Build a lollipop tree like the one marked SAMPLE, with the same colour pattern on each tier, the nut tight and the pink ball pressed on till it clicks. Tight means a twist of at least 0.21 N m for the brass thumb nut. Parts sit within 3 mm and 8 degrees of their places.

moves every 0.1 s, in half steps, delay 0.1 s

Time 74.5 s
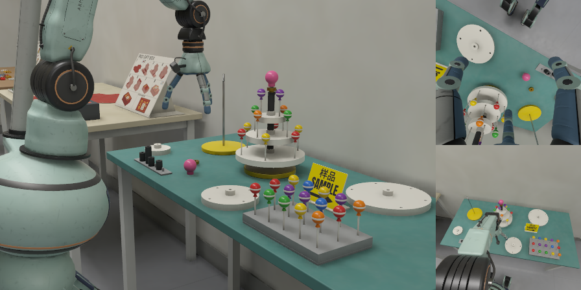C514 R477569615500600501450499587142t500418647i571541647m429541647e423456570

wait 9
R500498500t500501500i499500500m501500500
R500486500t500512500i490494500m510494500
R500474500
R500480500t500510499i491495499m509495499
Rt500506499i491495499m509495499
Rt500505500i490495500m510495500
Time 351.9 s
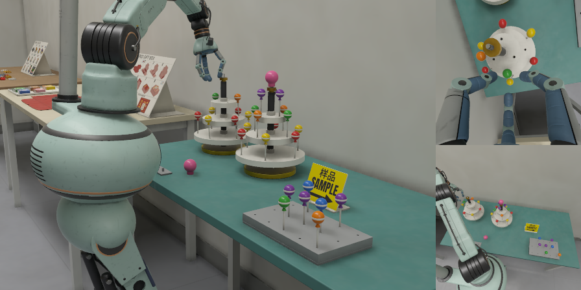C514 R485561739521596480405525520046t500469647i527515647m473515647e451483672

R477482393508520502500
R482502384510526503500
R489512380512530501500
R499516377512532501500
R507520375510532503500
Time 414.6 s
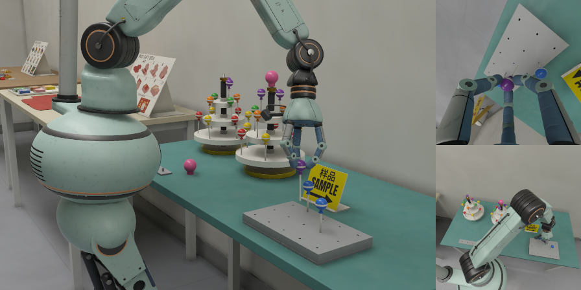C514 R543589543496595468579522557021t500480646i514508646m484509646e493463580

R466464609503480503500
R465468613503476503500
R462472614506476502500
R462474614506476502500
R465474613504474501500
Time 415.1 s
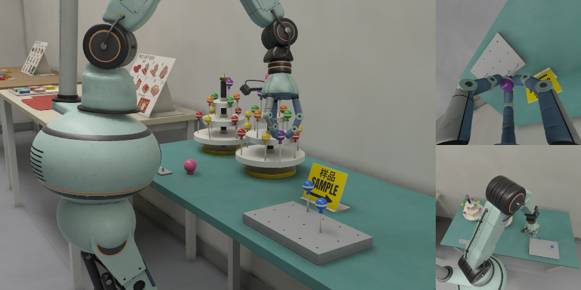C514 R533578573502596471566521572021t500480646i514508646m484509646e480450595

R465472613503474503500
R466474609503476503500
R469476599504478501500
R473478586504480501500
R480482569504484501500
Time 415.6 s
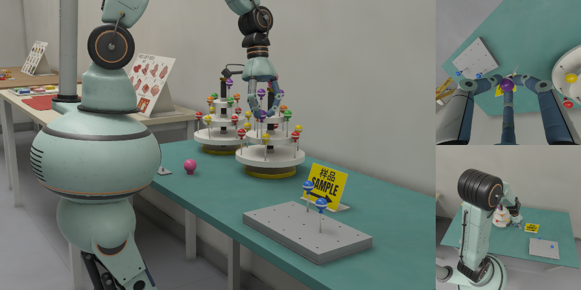C514 R523571602508596473548520586021t500480646i514508646m484509646e467443606

R488490540
R496498513
hold
hold
R492492529500492500500
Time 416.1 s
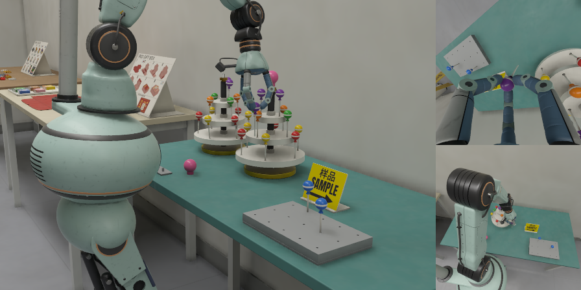C514 R520568612509597475542519589021t500480646i514508646m484509646e463442608

R483484559500486500500
R474478580501482498500
R471476592502478499500
R470474604502476501500
R470472610500476500500m509493495
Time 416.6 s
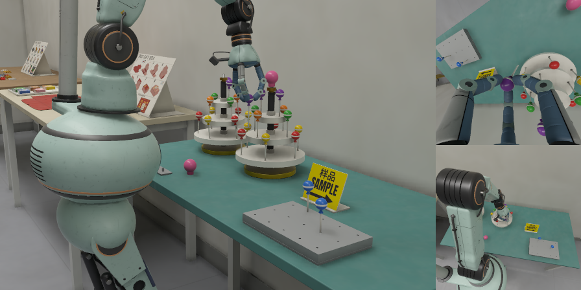C514 R515564628513596477529518594021t500480646i514508646m484509646e457440612

R469472614501474498500
R467474613501472498500
R467474611501474498500
R467474613501474498500
R467476613499472498500
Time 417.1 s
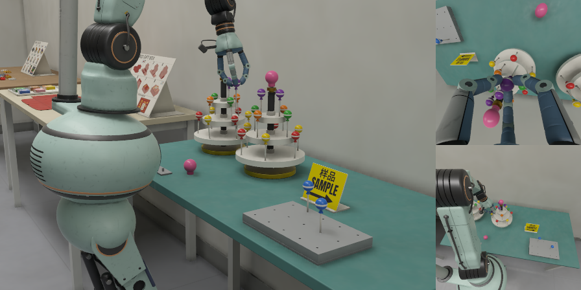C514 R506556659520596480506519598021t500480646i514508646m483509646e452441620

R467476613499472498500
R467476613499474498500
R465478613499474498500i492495496m509494496
R464484615499474498500
R467490613497476497500
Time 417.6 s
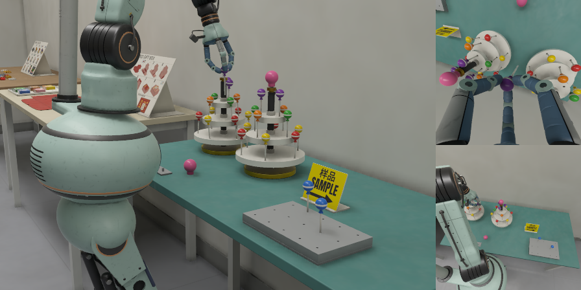C514 R496549690527595484481521596021t500480646i514508646m483509646e449445633

R471498612497478497500
R474508609499482498500
R480522596501488498500
R487530580501492498500
R493532560
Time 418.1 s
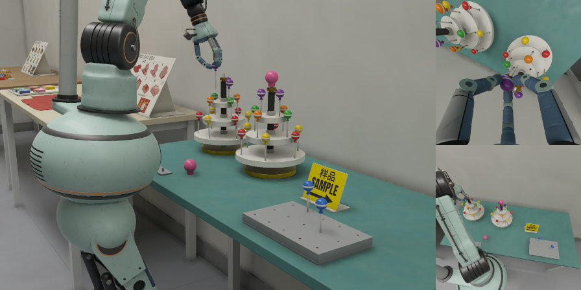C514 R489550720532594487465525590021t500480646i514508646m483509646e447457652

R498528543
R500516523502498499500
hold
R500500500
hold
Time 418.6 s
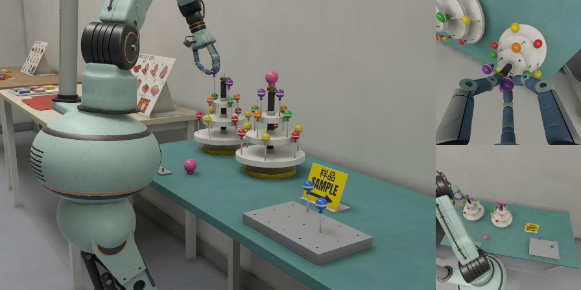C514 R487555730534593488463525589021t500480646i514508646m483509646e447465660

R500502500
R496510493
R493516490
R496516493
R499514498
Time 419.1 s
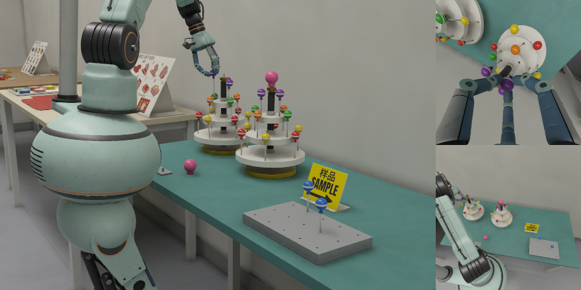C514 R487557729534593488463525589021t500480646i514508646m483509646e447464659

Ri492494496m510495495
hold
hold
R502502501
R502506501
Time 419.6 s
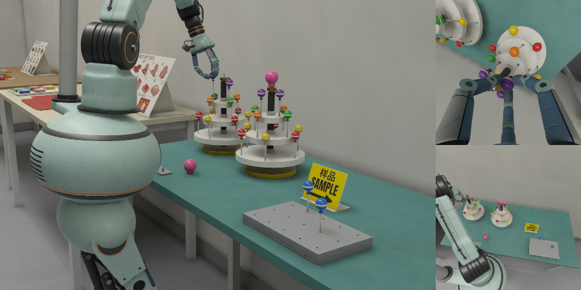C514 R486559729534593488463525589021t500480646i514508646m484509646e447465660

R501508502
R501506502
R504504501
R504506501
R502506501
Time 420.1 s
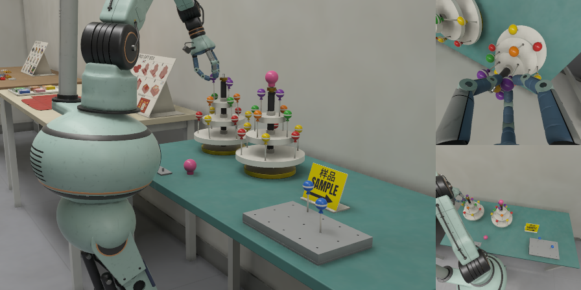C514 R487561729534593488463525589021t500480646i514508646m484509646e448466661

R502506501
R500506500
R500508500
R498512499
R498512499m508494496
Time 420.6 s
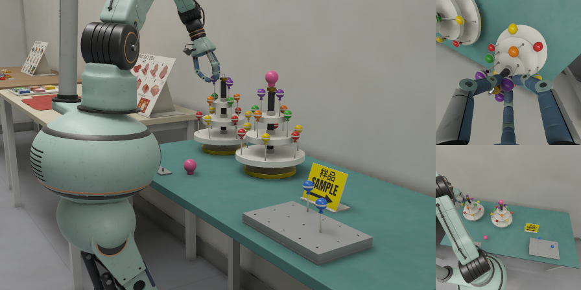C514 R487563729534593488463525589021t500480646i514508646m484509646e448466661

R498508499
R500504500
hold
hold
hold
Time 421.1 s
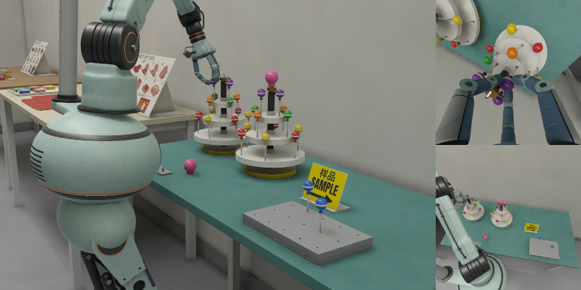C514 R487565729534593488463525589021t500480646i514508646m484509646e448467662

Rt500504498i496497498m504497498
R500498500t500500499i499500500m501500500
Rt500498500i502501500m498501500
Rt500496500i503502500m497502500
Rt500497500
Rt500499500i504503500m498501500
Ri504503500m498501500
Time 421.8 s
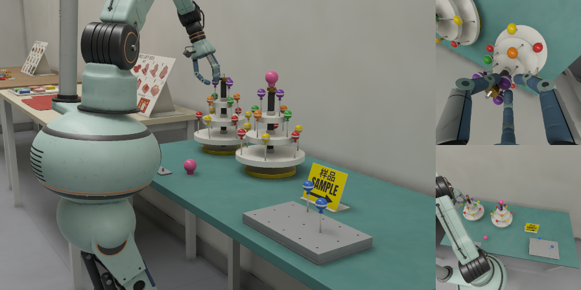C514 R487564729534593488463525589029t500476646i517510646m481511646e448467662

Rm498501500
Rt500499501
hold
hold
hold
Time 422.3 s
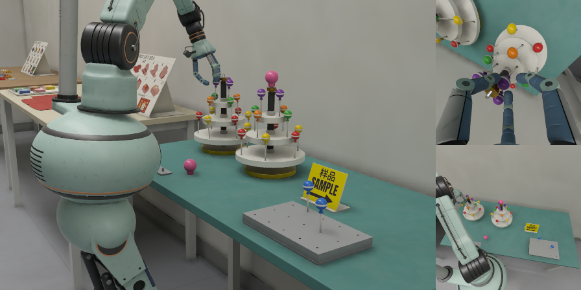C514 R487564729534593488463525589033t500475647i521512646m479512646e448467662

R496478501t500488500i511506501m489507501
R491454502t500484500i515508501m486508501
R484438489499498502500i512507500m488507500
R480438469496494507500
R474468432494486515500
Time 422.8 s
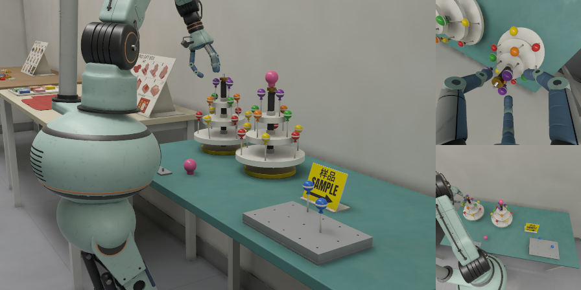C514 R485554727533594489461524589063t500460647i534519647m466520647e447463658

R473506400491478524500
R476536389491472531500
R482560392490470533500
R487580402490468533500
R490590412494468534500
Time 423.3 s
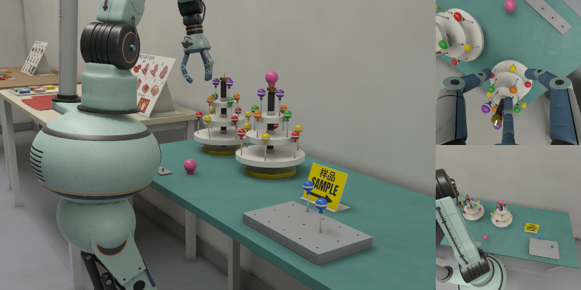C514 R478562700512598487436518574066t500459647i535520646m464520647e448450643

R493594410496468534500
R493592410497468532500
R491586410499468533500
R490584407501468534500
R491582410501468532500
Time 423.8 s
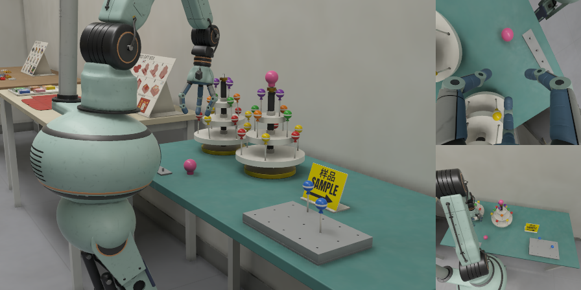C514 R475587676486598484414496551066t500459647i535520646m464520647e459454642

R490582414504470530500
R491576422503476524500
R491566431503482518500
R492554443502490509500
R493540458501496502500
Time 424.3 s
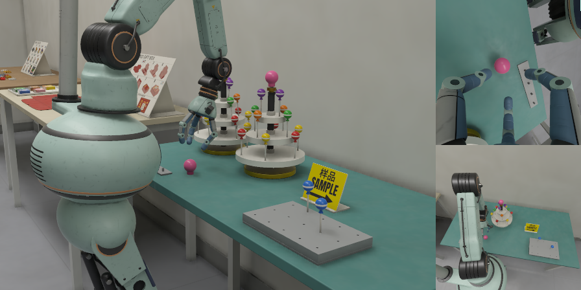C514 R472607654468593481408474530066t500459647i535520646m464520647e475466645

R496522478500498500500
hold
R500500500
hold
hold
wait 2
